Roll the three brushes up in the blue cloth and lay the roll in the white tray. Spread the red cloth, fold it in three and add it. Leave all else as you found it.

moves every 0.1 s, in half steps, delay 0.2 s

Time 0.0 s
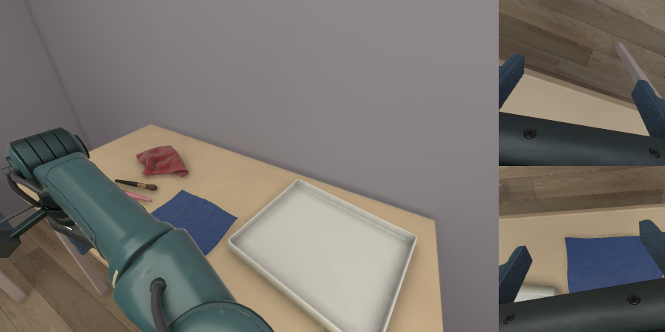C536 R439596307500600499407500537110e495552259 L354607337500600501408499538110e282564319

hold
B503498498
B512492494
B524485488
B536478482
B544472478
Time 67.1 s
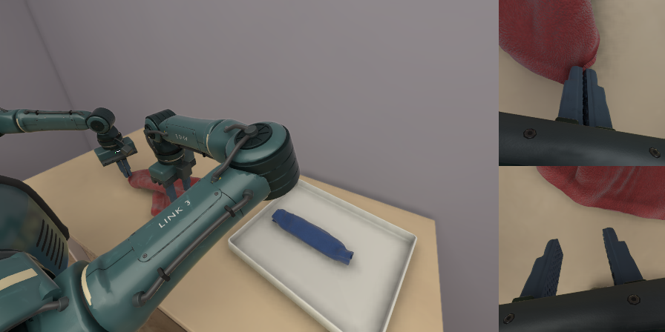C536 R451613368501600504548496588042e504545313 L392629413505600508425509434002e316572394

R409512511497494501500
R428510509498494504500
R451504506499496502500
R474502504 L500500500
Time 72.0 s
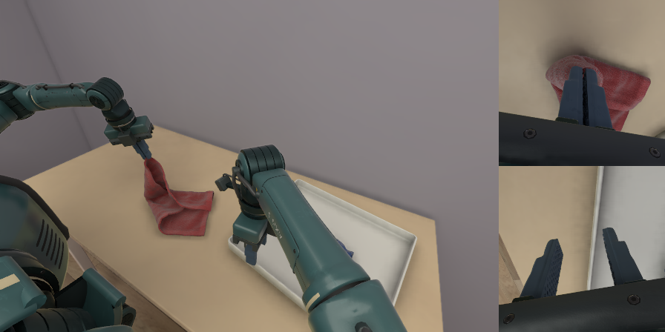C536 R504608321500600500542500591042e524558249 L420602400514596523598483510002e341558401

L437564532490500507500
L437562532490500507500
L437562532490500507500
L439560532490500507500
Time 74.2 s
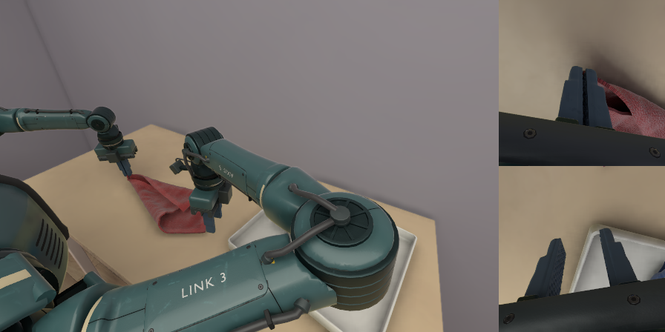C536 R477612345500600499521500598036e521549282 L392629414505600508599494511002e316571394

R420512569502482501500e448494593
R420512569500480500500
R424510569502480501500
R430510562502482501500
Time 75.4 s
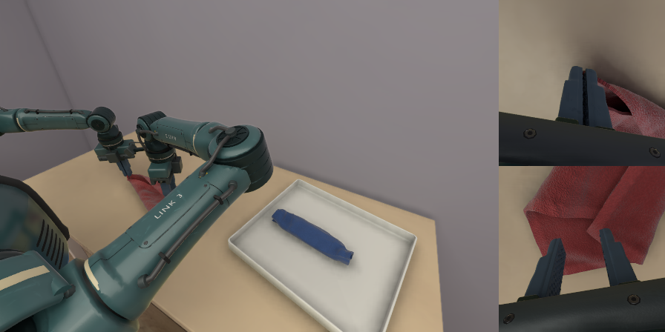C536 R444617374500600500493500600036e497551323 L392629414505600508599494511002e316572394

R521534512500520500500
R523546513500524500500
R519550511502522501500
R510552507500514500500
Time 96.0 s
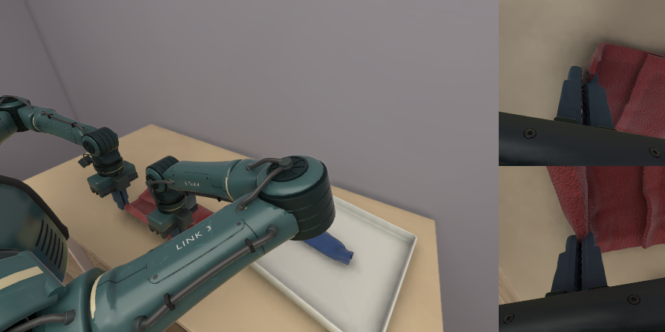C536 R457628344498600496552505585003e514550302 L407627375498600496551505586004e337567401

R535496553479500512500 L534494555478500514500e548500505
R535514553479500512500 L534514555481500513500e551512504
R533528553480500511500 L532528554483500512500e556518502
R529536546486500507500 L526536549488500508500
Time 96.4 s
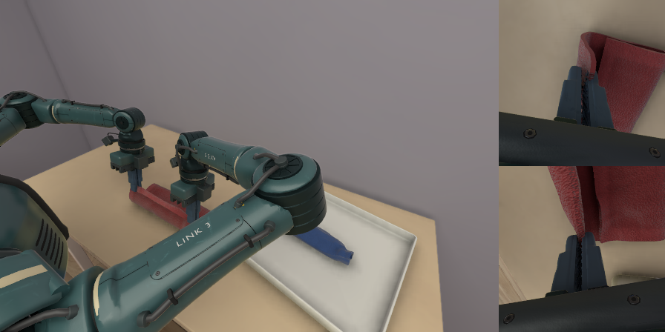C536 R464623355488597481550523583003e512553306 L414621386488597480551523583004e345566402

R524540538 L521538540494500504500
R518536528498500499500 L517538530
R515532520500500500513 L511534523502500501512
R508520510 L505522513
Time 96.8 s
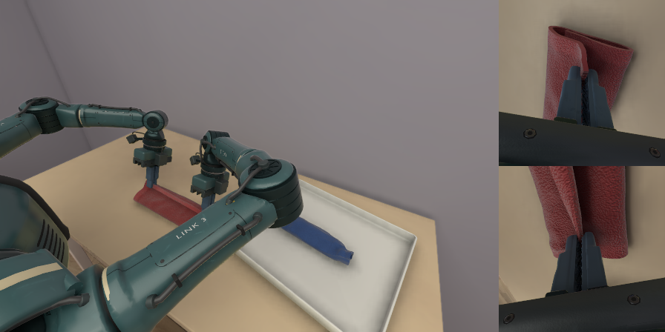C536 R470629366482594470548535580003e508561315 L420628397482594470549535580004e356570402

hold
hold
hold
hold
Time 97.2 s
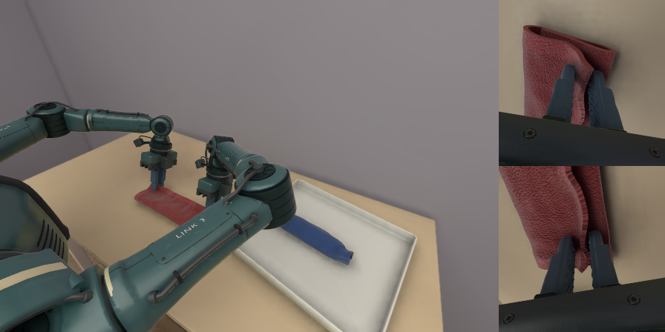C536 R472634368482594470548535580016e506564317 L422632400482594470549535580016e358572402

R508484512507500494500 L508484510506498496500
R513468524513502491528 L515468520512496492528
R512464521514514489500 L511464518516484494500
R508470510509530489500 L504470511515468496500
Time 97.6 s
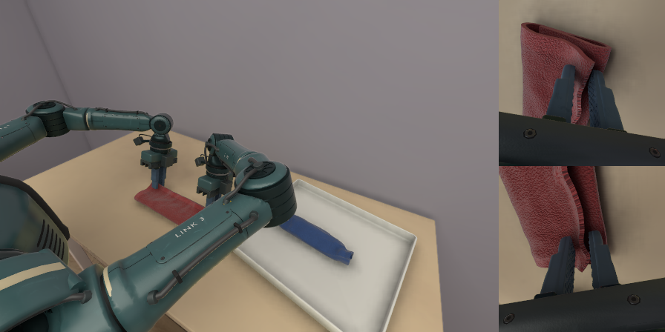C536 R473631370485595474549531582016e506563317 L423630401484595473549531581016e358572402

R503476497507548490500e510468478 L496478500513450500500e472478505
R499482488505562489500 L490482493513438501500e469480501
R497484483503568488500 L487484490512432503500e465480499
R497484483503570488500 L486486491512430503500
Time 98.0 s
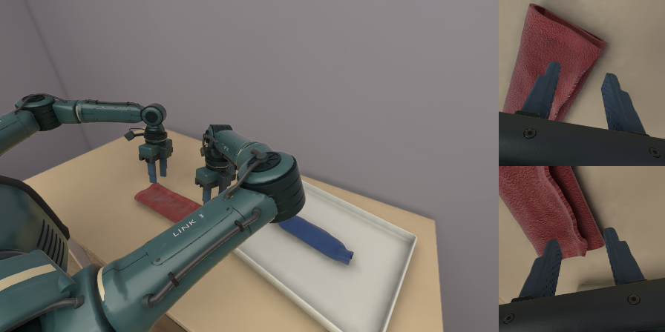C536 R474625372487598484572520566044e508556313 L423624403492598481524520595044e354567402

R499484484503570488500 L484486491510430502500
R499484484503570488500 L484484491510430502500
R499486482502570490500 L484484491511432505500
R499484482502570490500 L486484491511432505500
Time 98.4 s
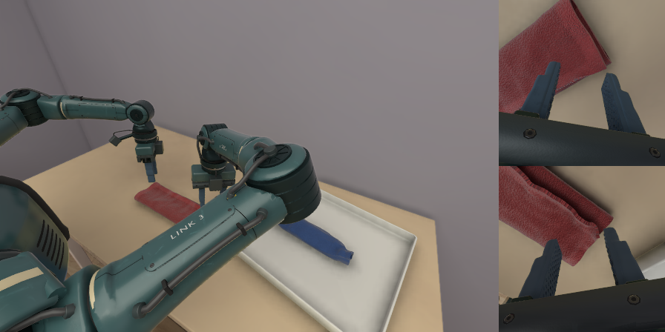C536 R474622368490599493597511521044e510549307 L420621400499599487472512595044e346564402

R499484482502568490500e494462484 L486484491510434502500e482478496
R499486484502564490500 L484486491510436502500
R498488486502552490500 L487488494507448503500
R501492489501538494500 L491492496505462503500
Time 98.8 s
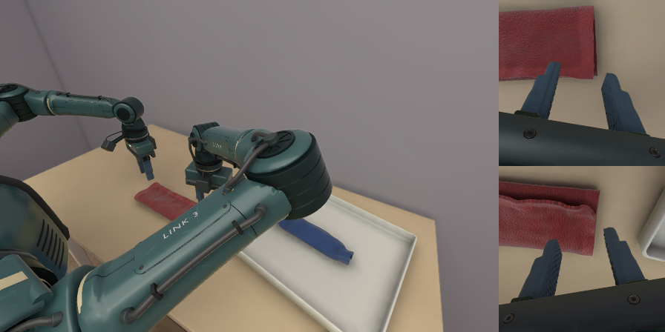C536 R474619364496600499595504470044e511542303 L416617398501600496429503570044e342560401

R500496496499520497500 L495496497504478502500
R499500497500506500500
R500500500
R502500501500500500500
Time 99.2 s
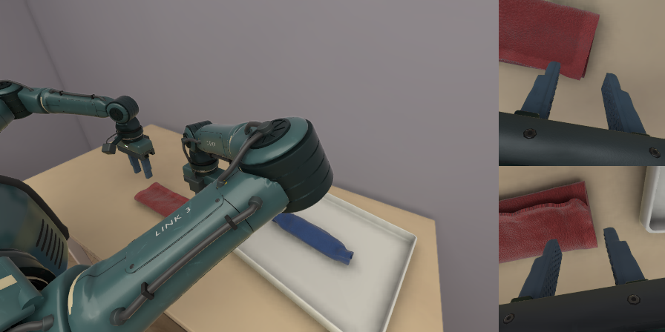C536 R473617362500600499586500448044e509538301 L415616398500600500414500551044e340558401

R500504500 L500504500499502497500
R498526499504500506500 L499524502495502491500
R497548497509502513500 L497548501491504487500
R498566495510502516500 L497566501490504484500
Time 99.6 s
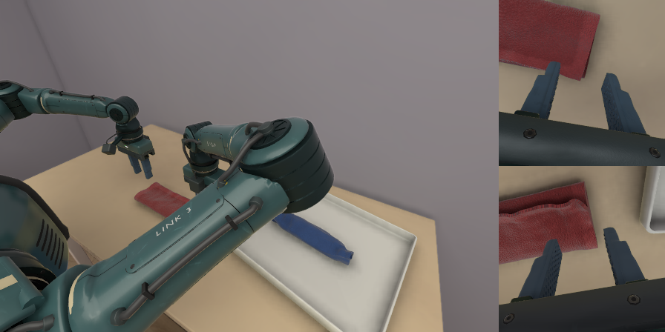C536 R473618362499600500586501448044e510538301 L415617398502600500414502552044e340558401

R497570497509502515500 L497572501491502487500
R498564499 L497566501495502491500e487524499
R500550500e502520510 L500550500e501514498
R500528500e498508508 L500526500
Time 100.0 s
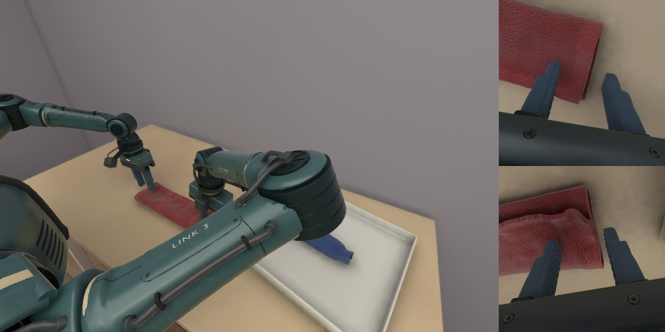C536 R473632361489599507584513447044e514547299 L414631398511599492416514553044e334566400

R500508500502500501460e499500502 L500508500500500500460
R497504501500500500460 L503502499500500500460
R497506503498500499462 L506504496499500502460
R495506502 L506504496501500503466
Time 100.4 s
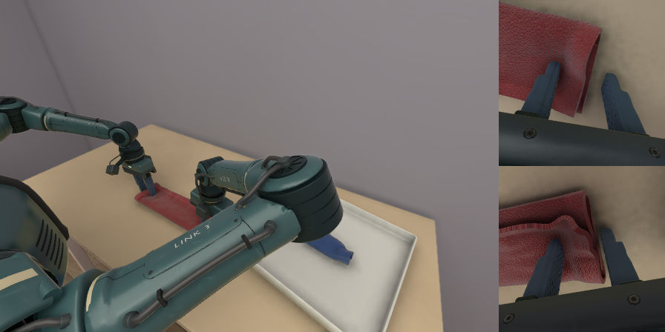C536 R473637362488599508584515447034e515549300 L415636398513599492417515553039e334568400

R497508501 L503506497
R497510501 L503506497
R495514502 L503510499
hold
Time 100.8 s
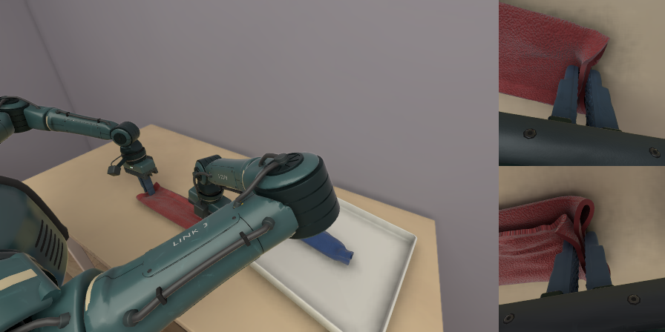C536 R471636363488599508584515447007e514549302 L417635396513599492417515554007e336568401

R499516497
hold
hold
R504496491 L499490497
R509472486 L504466491
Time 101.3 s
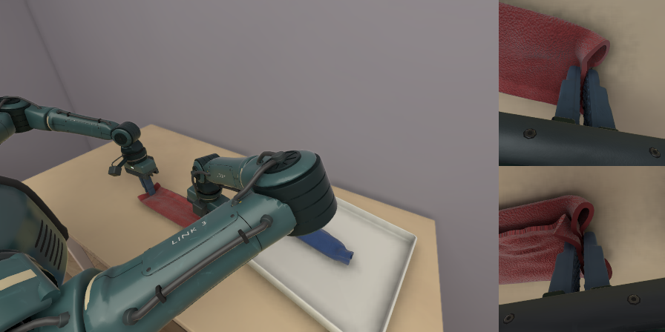C536 R471636363488599508584514447006e513549302 L417635396513599493417515554006e336568401

R515450481 L512444484499500502500
R521434472 L519430478
R531436461499502497500 L528434467
R540448452 L535448457
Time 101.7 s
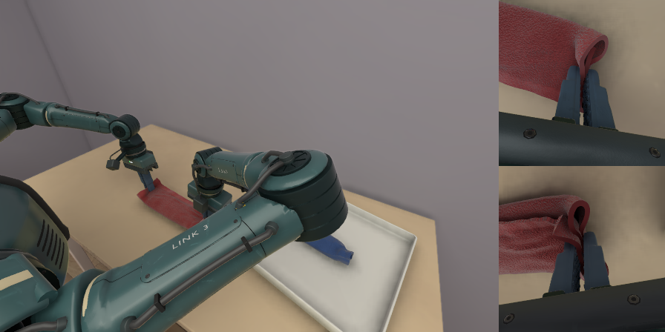C536 R472628360488599508584514447006e515546298 L419627394512599492417515554006e337566401

R547456447498500499500 L542458447e550470501
R551462442 L546462442e555470499
R555464437 L547464440500498500500e559472496
R553466438498498499500 L547466440
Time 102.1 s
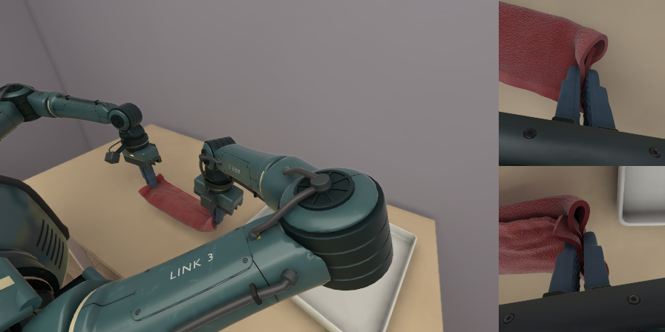C536 R481617350488599508584514447006e519543284 L427616384512599492417514554006e345560401

R552466440 L547464440
R550468444e504512425 L544466443
R541474453 L537472453
R530480463 L527480466
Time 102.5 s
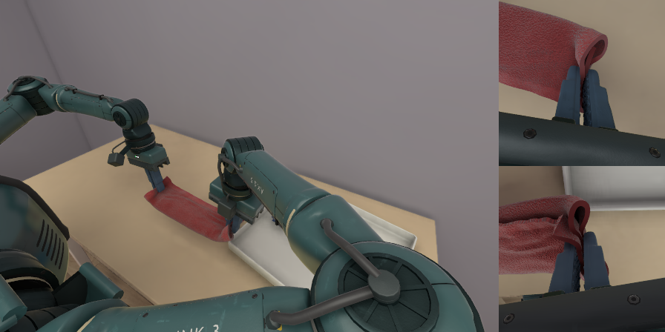C536 R492610337488599508584515448006e522545265 L438609371512599492417515553006e359554400

R518490480 L513490482
hold
L499498502
hold
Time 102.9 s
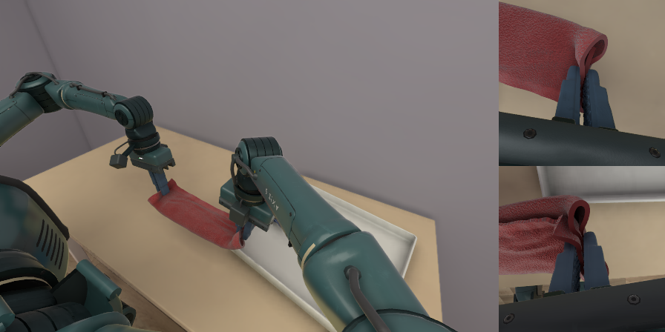C536 R497607331488599508584515448006e522548255 L443606364512599492417515553006e367551398

hold
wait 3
B500499500
B500496499
B500492498
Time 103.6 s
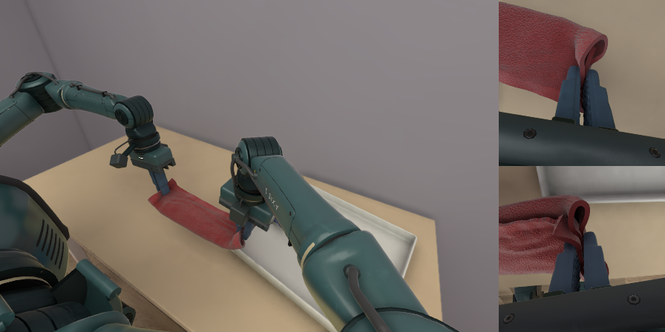C536 R497607331488599507584514448006e522548255 L443605364513599492417515553006e367551398

B499487497
B499482497
B499478496
B499474495
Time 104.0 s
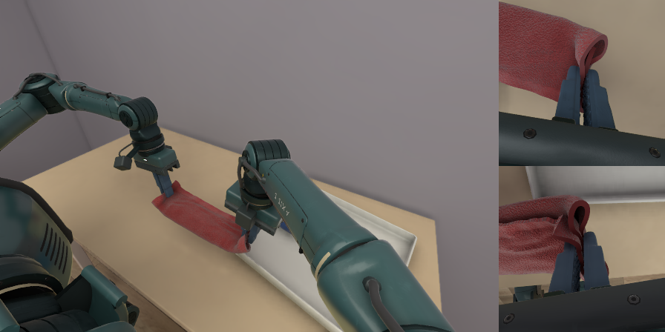C536 R501607328488599507584514447006e525548252 L447605362513599492417515554006e371551397

B499471494
B499468494
B499466493
B498464493
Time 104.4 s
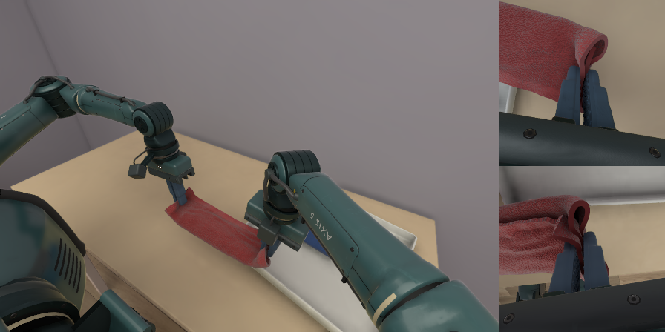C536 R511607320488599508583514446006e534548244 L458605354512599492418515555006e382551391

B498463492
B499464493
B499464493
B499465493
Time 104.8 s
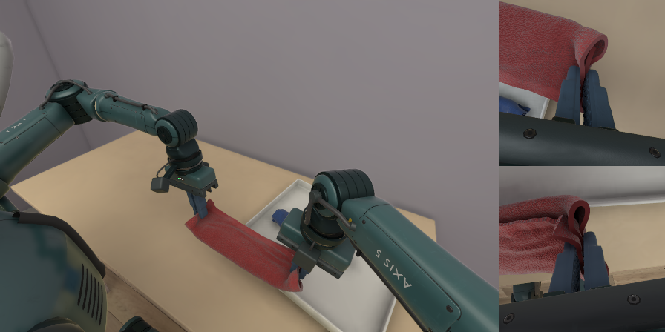C536 R525607308488599508582514444006e546548232 L473605344512599492419515557006e397551382

R501498498 B498466493
B498469494
B499472494
B499476495
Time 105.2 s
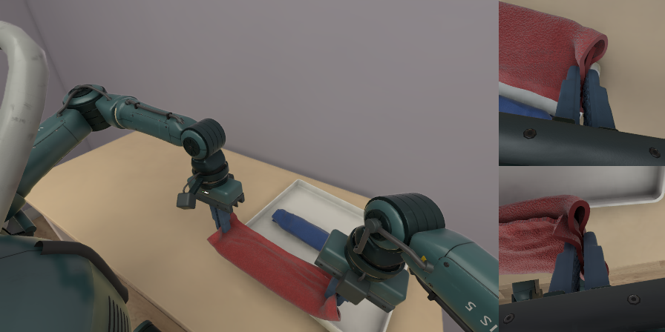C536 R538607297488599508581514443006e557548220 L487605333512599491420515558006e412551373

B499480496
B500484497
B500489498
B500493499
